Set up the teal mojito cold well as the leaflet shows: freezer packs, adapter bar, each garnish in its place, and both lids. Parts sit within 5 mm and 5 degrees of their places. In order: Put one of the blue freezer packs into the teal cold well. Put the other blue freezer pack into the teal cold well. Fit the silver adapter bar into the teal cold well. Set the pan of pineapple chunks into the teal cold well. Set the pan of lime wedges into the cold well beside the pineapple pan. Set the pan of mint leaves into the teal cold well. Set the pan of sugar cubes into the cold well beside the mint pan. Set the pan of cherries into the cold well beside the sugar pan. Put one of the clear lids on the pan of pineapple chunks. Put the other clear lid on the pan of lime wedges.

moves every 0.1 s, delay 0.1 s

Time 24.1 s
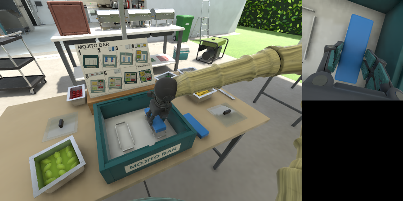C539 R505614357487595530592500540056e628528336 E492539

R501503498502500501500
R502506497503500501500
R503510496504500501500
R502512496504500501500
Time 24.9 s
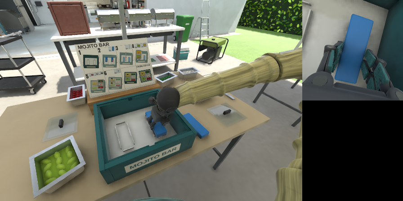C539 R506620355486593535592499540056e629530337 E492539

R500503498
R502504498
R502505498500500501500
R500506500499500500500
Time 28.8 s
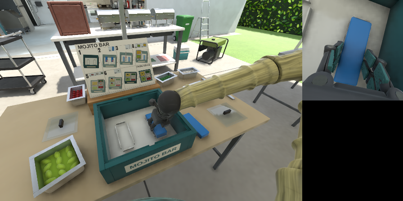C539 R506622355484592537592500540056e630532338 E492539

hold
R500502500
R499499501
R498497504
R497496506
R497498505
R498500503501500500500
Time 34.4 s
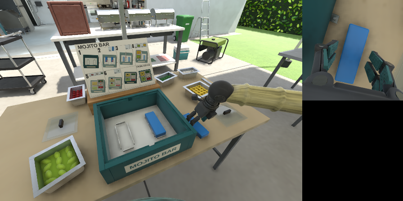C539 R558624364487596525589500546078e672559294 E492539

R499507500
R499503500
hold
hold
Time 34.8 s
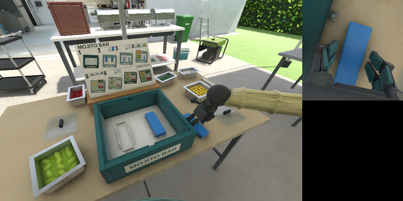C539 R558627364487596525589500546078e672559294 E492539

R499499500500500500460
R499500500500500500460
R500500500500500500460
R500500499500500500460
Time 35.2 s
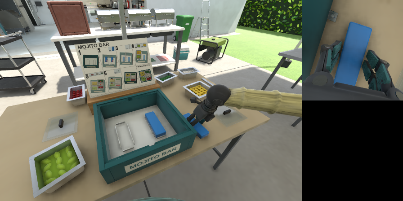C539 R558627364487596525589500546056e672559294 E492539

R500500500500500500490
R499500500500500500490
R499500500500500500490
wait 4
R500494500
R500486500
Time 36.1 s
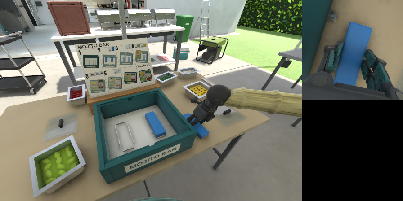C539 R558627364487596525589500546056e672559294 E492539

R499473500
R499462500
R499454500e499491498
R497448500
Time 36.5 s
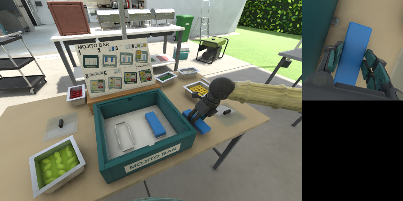C539 R558614364487596525589500547056e672556293 E492539

R490448499
R480451497
R468461495500501500500
R459471493
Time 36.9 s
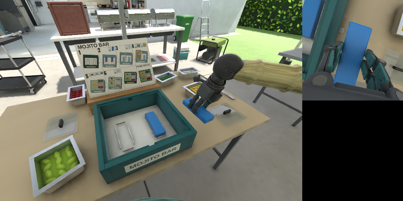C539 R552593362487596525589500546056e667544298 E492539

R452482492501501500500
R449490490e466466534
R448494490500501500500e463468535
R447495490500501501500e459468534
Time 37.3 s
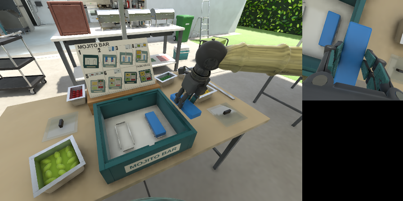C539 R528586358488596526590499544056e652528312 E492539

R446495490500501501500
R447495490
R448496490500501501500
R448495490
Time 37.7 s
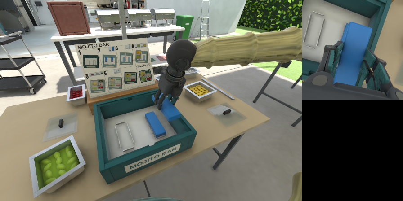C539 R508584354488596526590499543056e631514325 E492539

R447495489500501501500e448476524
R447496490e447479522
R448498491500501500500e446481520
R449502490e445484518
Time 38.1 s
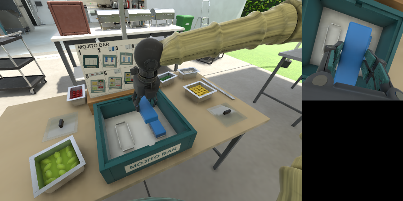C539 R483583348489596526591499541056e608503335 E492539

R452514490501501501500e447490519
R459527492
R474540495
R486547497
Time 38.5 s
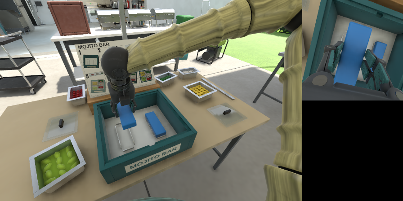C539 R466594345489596527592499540056e586501343 E492539

R495546498
R499540499
R501529500
R501518500
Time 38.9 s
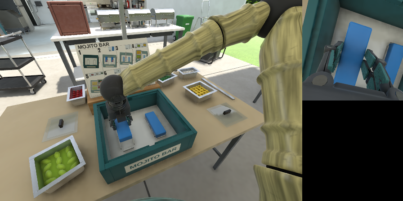C539 R464610344488596527591500540056e580507348 E492539

hold
R500501499
hold
hold
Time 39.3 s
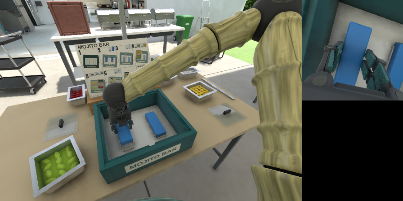C539 R464614344488596527591500540056e579508349 E492539

R500505501502500500500
R500510502503501501500
R500512501503501501500e497507505
R500512500e497508506
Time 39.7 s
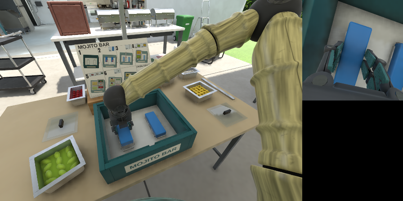C539 R464617345487595530592500540056e578510350 E492539

R500509499e496505504
R499505498e497502502
R499503497e498501501
R501503497e499500500
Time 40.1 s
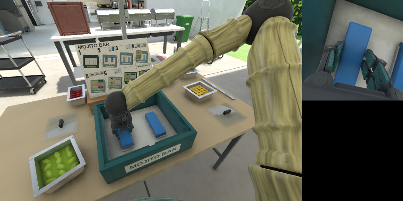C539 R464620344487594531592500540056e576511352 E492539

R501503498
R500502499499500500500
R500502500498500499500
R500502500498500499500
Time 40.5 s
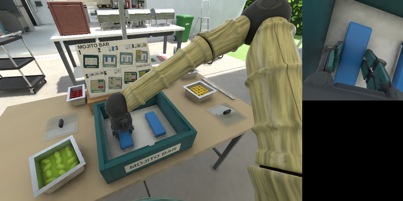C539 R464622344487595530592500540056e576512352 E492539

R500502500498500499500
R500502500
R499502501499500500500
R499502501499500500500
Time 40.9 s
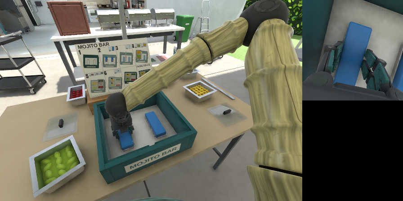C539 R464623344489596527592500540056e576513353 E492539

hold
hold
R500501499501500500514
hold
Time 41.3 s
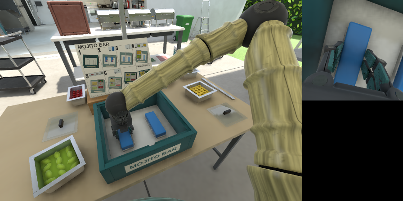C539 R464623344489596526592500540056e576513353 E492539

hold
hold
R500499500
R500493500
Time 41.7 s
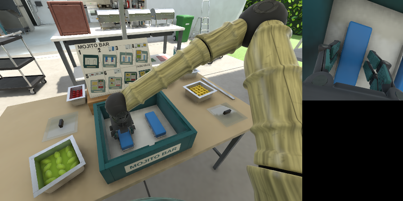C539 R464623344489596526592500540070e575513353 E492539

R500485500
R500473500
R501462502500500500474
R507454505
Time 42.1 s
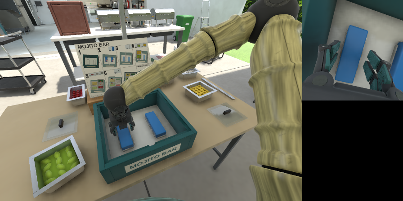C539 R465612344488596527592500540070e580508349 E492539

R515454510e532488483
R528465518499500499500e543499485
R540481525
R545490528
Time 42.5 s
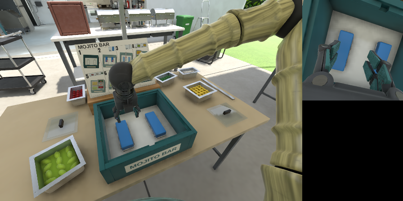C539 R476597352489596526592500540062e598506342 E492539

R547493528
R547495528
R547496529499500499500e547520484
R547497529e544522484
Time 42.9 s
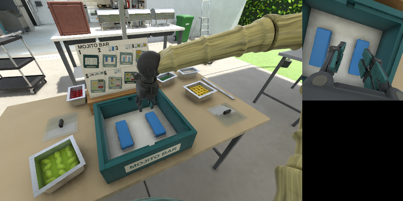C539 R496594365489596525592500540044e620513334 E492539

R547496529
R547495528
R547495528500500499500
R547496529
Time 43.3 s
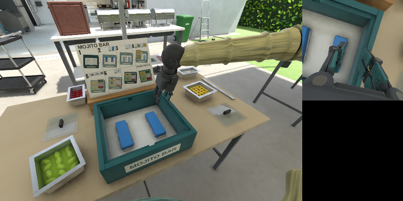C539 R520592379489596524591500540044e637522326 E492539

R545496529
R545495529500500499500e525519484
R546495529499500499500
R547496529
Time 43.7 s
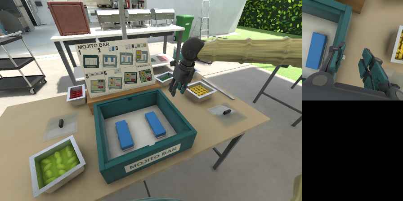C539 R540590392489597523591501541044e649530318 E492539

R546495528
R546494528
R546495529
R545495529500500499500
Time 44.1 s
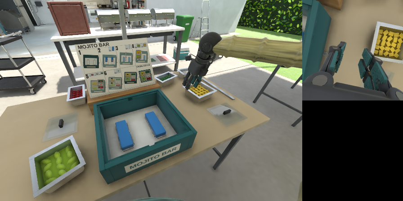C539 R558588403489597523591501541044e656536312 E492539

R546495529
R546495528500501499500e507510495
R545495528e505509497
R546495529500500499500e503507499
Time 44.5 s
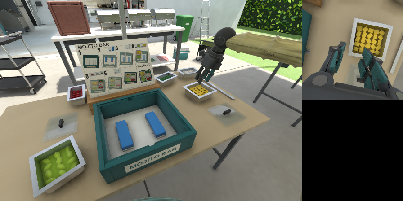C539 R581586418489597522591501540044e659540309 E492539

R545494529
R546494529500500498500
R545494528
R545494529
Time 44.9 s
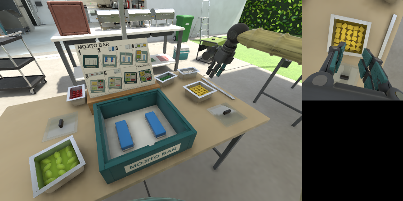C539 R601583431490597521591500541044e659541310 E492539

R545495528
R545495528500501499500
R545496528
R543504528500500499500
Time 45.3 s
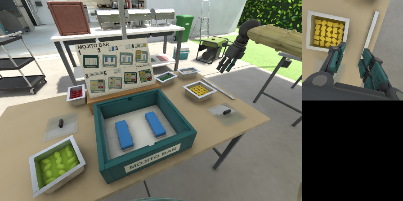C539 R619582442490597520591501540044e656541314 E492539

R539514525
R528527518
R514535509
R504529503
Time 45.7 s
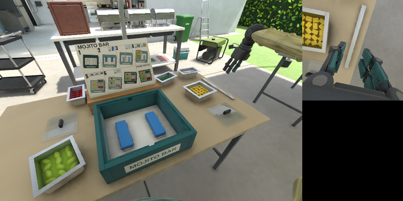C539 R632593450490598520591501541044e654545319 E492539

R499517501
R497507500
R498502499500500499500
hold
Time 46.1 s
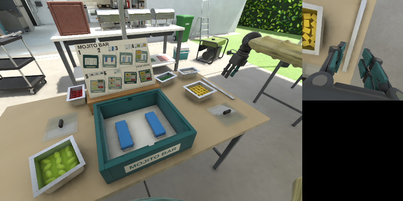C539 R632598450491598520591500541044e654546319 E492539

R499499500
hold
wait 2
R498498500
hold
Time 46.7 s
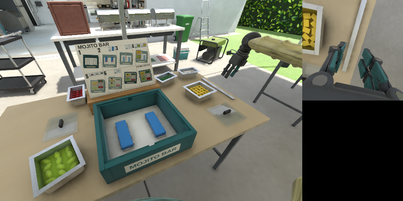C539 R632597450491598520591500541044e654546319 E492539

hold
hold
R498504501
R497510504
R496519508
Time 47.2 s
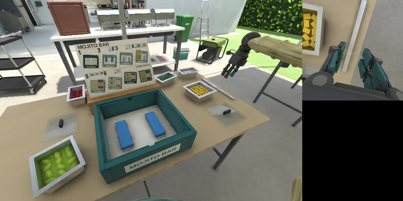C539 R631600451491598520591500541044e653547320 E492539

R495526511
R494533513
R494535514
R493535513501500500500
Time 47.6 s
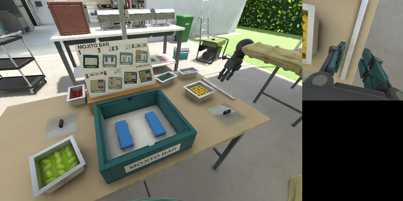C539 R629611456491598520591500541044e650551326 E492539

R493533513
R495529509
R497523504
R499515500
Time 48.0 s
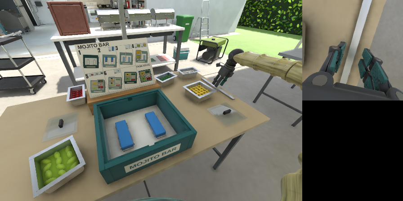C539 R627626461491598520591500541044e647555330 E492539

R499508500
R499503500
hold
R500499499500500500460
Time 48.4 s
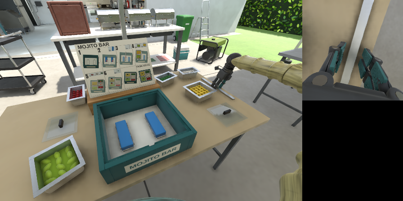C539 R626629461491597521591500541044e647556331 E492539

R499499499500500500460
R499499500500500500462
hold
hold
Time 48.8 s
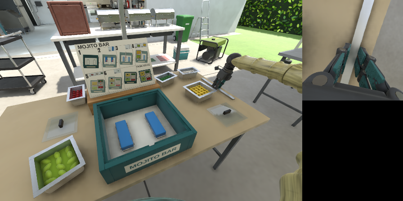C539 R626629461491597520591500541022e646556331 E492539

hold
R499493499
R499484499
R498471498
R494460496e502489495
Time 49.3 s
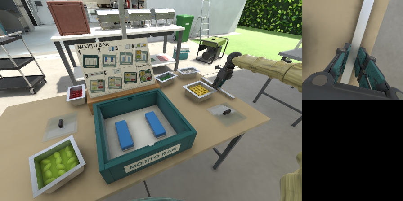C539 R626625461491597520591500541022e647554330 E492539

R485456489
R475460482
R464470475
R458481470
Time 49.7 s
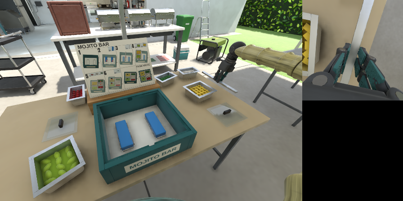C539 R616607453491597521591499540022e650548324 E492539

R456488468
R456490468
R456491467
R455491466
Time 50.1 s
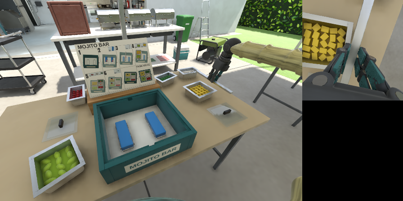C539 R600603441492597521592499540022e654544318 E492539

R454491467
R454491468
R454491468e501496497
R455491467
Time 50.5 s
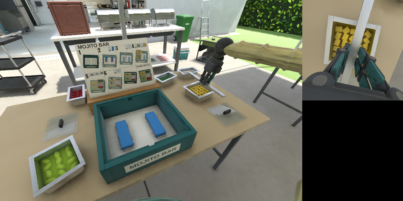C539 R581599426492597521592499540022e655541315 E492539

R456492467
R454491467500500501500
R454491467
R454491467
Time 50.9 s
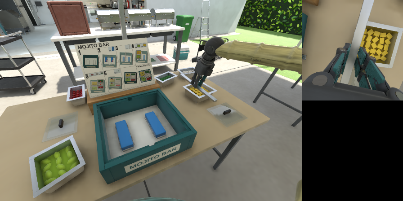C539 R562596412491597522592499540022e653537316 E492539

R455491468
R455491467
R455491467
R455492467e483485511
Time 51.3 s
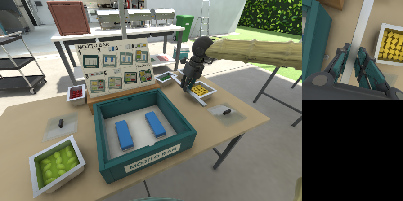C539 R543592397491597522592499540022e648530319 E492539

R455492468e481485513
R455491467e478482513
R455491467e476480512
R455491467e474480513
